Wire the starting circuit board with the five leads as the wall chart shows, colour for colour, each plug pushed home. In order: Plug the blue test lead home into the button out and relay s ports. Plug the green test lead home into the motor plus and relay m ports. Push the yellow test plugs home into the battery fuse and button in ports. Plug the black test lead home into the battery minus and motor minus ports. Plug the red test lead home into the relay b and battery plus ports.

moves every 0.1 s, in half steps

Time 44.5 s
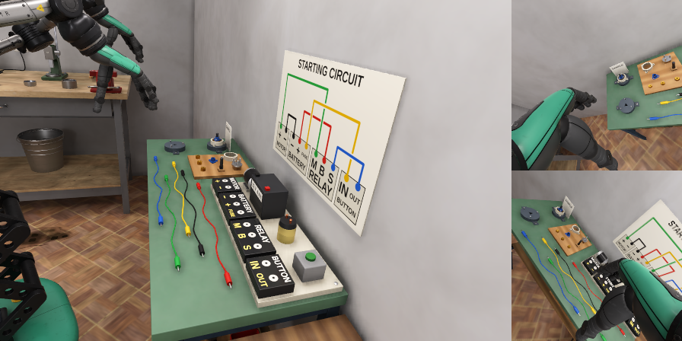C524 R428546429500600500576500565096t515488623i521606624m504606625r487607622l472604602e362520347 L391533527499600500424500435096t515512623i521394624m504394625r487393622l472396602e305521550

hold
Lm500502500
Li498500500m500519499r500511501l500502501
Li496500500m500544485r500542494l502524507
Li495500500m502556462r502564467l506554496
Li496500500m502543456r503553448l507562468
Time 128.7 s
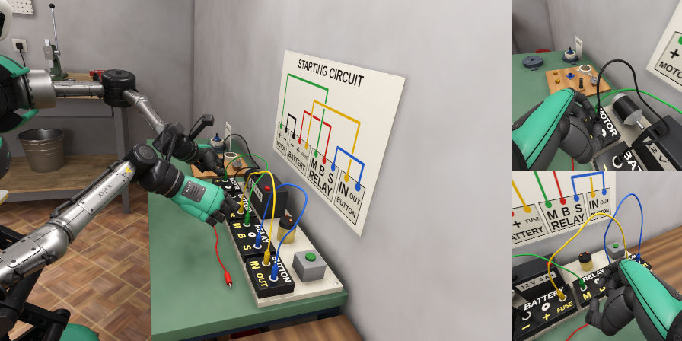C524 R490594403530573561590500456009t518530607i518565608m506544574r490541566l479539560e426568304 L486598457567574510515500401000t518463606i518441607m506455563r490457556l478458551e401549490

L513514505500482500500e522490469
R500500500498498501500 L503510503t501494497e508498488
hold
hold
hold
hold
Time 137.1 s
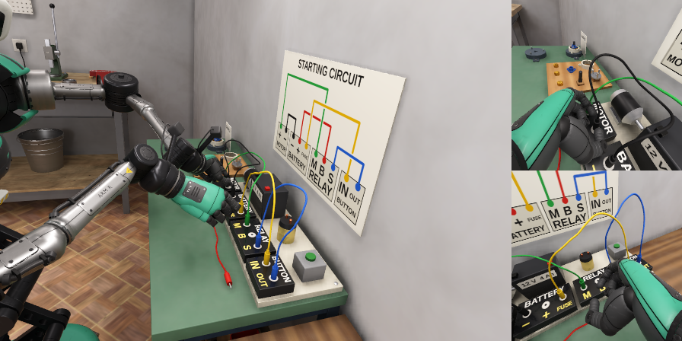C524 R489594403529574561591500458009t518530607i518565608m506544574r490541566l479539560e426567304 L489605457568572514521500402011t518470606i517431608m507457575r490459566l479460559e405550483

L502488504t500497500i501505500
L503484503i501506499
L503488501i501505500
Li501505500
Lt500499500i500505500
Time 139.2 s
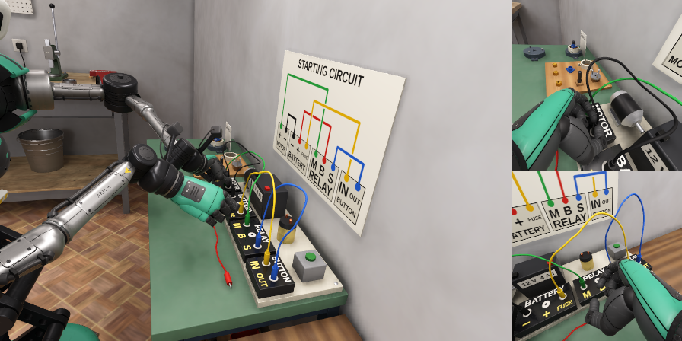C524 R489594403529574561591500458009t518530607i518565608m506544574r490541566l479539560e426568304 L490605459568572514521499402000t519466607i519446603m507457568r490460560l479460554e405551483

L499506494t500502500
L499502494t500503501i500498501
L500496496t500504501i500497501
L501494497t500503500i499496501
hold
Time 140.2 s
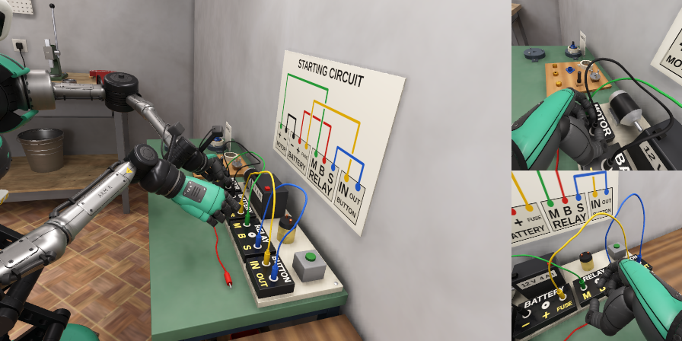C524 R490594403529574561591500458009t518530607i518565608m506544574r490541566l479539560e426567304 L490604458568572514521499402008t518470607i518437607m506457572r490460563l479460557e405550483

Lm500500502r500500502
R501500497500498500500 L500496500i500499501m500500502r500500502
R502502495498494501500 L498492501l500501501
R502502488493488503500 L498484501
R504504483487484506500 L497480499501504502500
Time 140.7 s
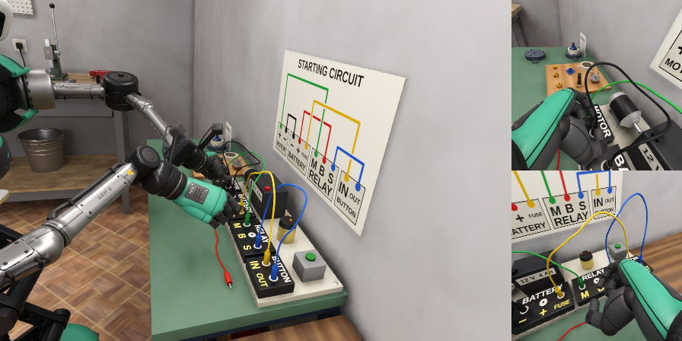C524 R490594401524576560593500463009t518530607i518565608m506544574r490541566l479539560e425567302 L490602458568572514521499402009t517470607i518436608m506457574r490460566l478461559e405549484

R507504480481480506500 L492474497501510502500
R507506475476478506500 L483474496500520504500
R508506473473476507500 L472478497498536512500
R508506473468476507500 L463482496500548520500
R509506470467476505500 L461488499501554528500
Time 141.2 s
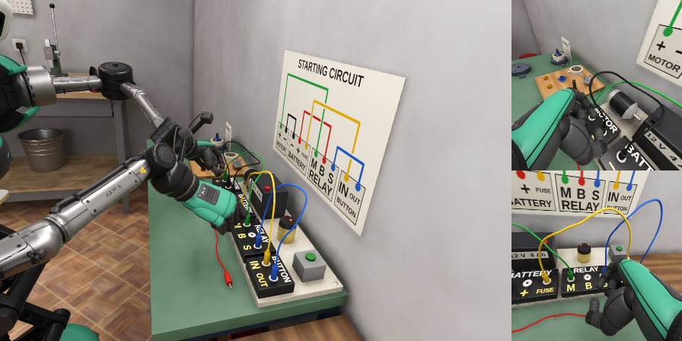C524 R491597394508590543598500483009t518530607i518565608m506544574r490541566l479539560e425562300 L483597457561579496492500400009t517470607i518436608m506457574r490460566l478461559e398544493

R509506470468476503500 L462492503504558535500
R509508470468476503500 L463498509509558537500
R509508470468478501500 L464502513514558538500
R510508472468478501500e507480506 L467506520518560536500
R510506472467476499500 L472508525521560534500
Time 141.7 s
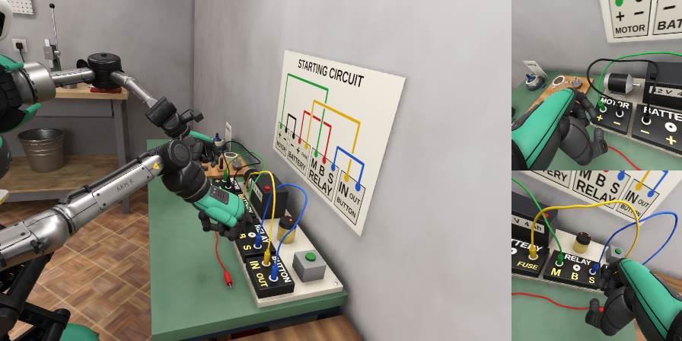C524 R493599385499599517600500504009t518530607i518565608m506544574r490541566l479539560e426558301 L473598460526595483443500418009t517470607i518436608m506457574r490460566l478461559e385540505

R507508471466476497500 L472512527524560531500
R507510471468476496500 L475512528528558529500
R509508470469478494500 L475514528531558526500
R508510473469478494500 L477514527534556523500
R505510476468482492500 L480516524535552520500
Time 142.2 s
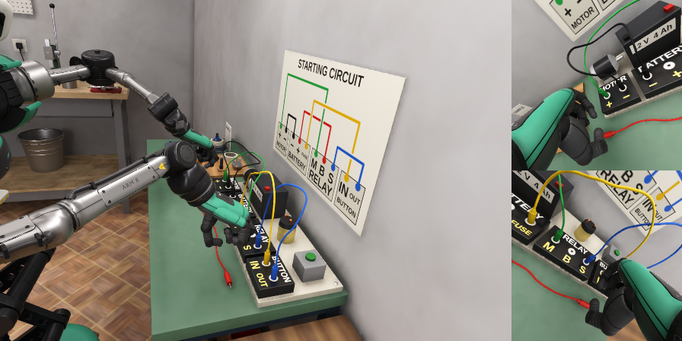C524 R495601376503599489597500524009t518530607i518565608m506544574r490541566l479539560e427555301 L466602468498600504410500456009t517470607i518436608m506457574r490460566l478461559e379538509

R506512482470486491500 L483516520535540515500e499488498
R503514488475492493500 L488516512532526513500
R501512493482496494500 L493514505528514510500
R501508497487498495500 L499510503520506507500
R500506500 L500506500512502503500
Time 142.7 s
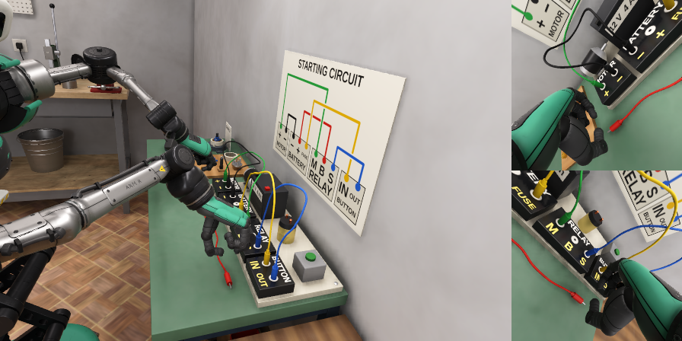C524 R496604373509595471595500530009t518530607i518565608m506544574r490541566l479539560e429555304 L464605471492596528404500473009t517470607i518436608m506457574r490460566l478461559e381536507

R498502501497500499500
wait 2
R500500500
hold
L500500500
R502500499 L499500498
L501500497
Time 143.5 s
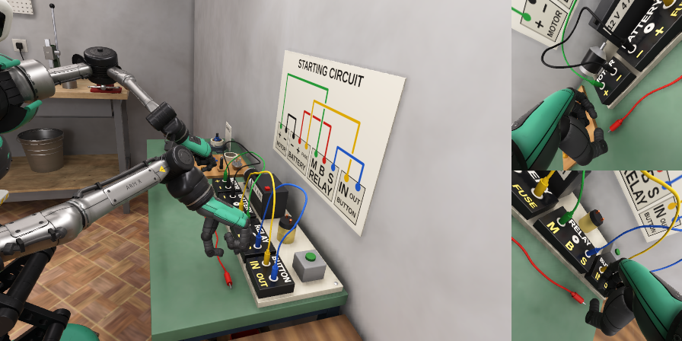C524 R496604373509595471595500530009t518530607i518565608m506544574r490541566l479539560e429555304 L464606471492595529404500473009t517470607i518436608m506457574r490460566l478461559e382536506

hold
hold
hold
R498504496483484492500t500498500i500502500 L498502501518516506500t500503500i500497500
R498510494466466486500e499490498 L497508503536532508500
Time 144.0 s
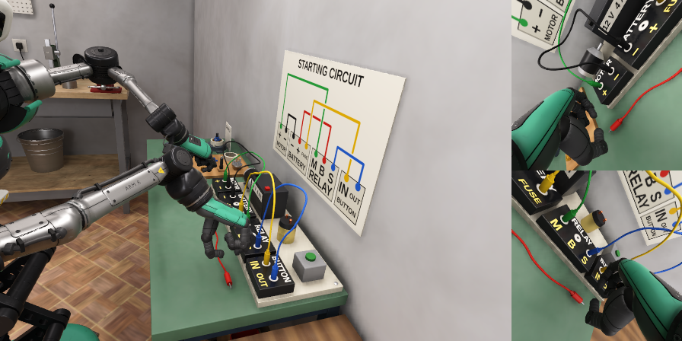C524 R496605373515592465593499537011t518529607i518565608m506544574r490541566l479539560e429555304 L464606471492592537402500480011t517471607i518435608m506457574r490460566l478461559e383536506

R497516493458454479500e498492494 L495516504547542508500
R499522492459452474500t499499500e493498488 L494522507549544503500
R497534493462454473500 L493532505548542499500
R498536494469460474500 L495534504542538497500
R498540494480472483500 L496540502530528498500
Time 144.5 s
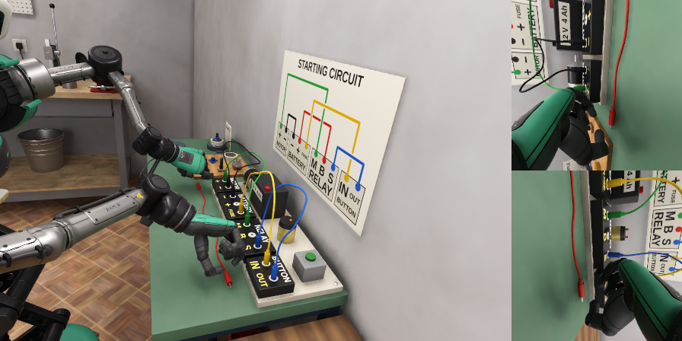C524 R497612370549571449572500569012t517528607i518566608m506544574r490541566l479539560e427555301 L463612474511570570401500516013t518473607i518433608m506457574r490460566l478461559e386535503

R498536496488484488500 L499534503516516497500
R499530498493492494500 L499530503508506499500
R497522499497500499500 L498522501
R494514501500510500500 L493514494500490500500
R487510501502522499500 L490508491500476500500
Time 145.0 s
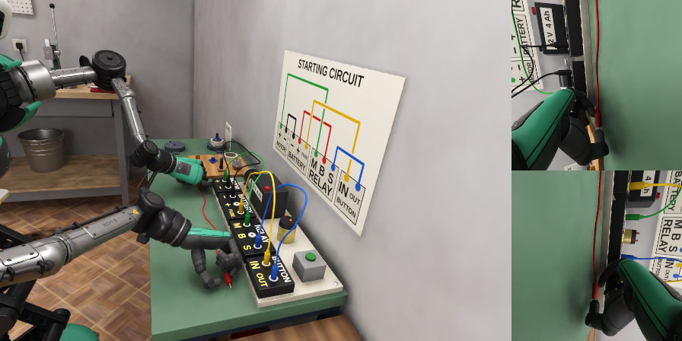C524 R497618370552567446572500570013t517528607i518567608m506544574r490541566l479539560e427559302 L462618474512566574401500516013t518473607i518433608m506457574r490460566l478461559e389538501

R484506503500540500500e522512547 L488506488500460500500
R485506504500556500500e531514567 L489506485500446500500
R488508507500564500500e532520584 L494508487498436501500
R491510508500562500500t501503500i500497500e525524585 L497510488498438501500t500497500i500503500
R494510507499540503500t501505500i500495500 L498510490500460500500t501495500i500505500
